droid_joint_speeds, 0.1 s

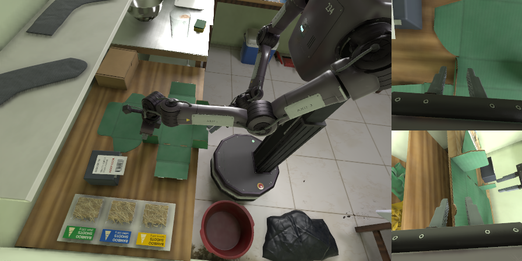R joints 10 20 -87 76 40 -3 -43, 380 84 14, 75 57 -33, 42 -3 91, 30. L joints 39 4 -12 49 -28 -70 33, 674 174 90, 25 -1 -97, -6 -100 0, 36. Torso joints 878. Base. Camera 527 607 824, -8 -53 -85, -100 -1 10

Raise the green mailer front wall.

[0.08, -0.20, 0.06, -0.27, -0.10, 0.03, 0.07, 0.73, 0.14, -0.03, -0.12, -0.39, 0.16, 0.25, -0.09, 0.67, 0.000, 0.000, 0.000, 0.00]
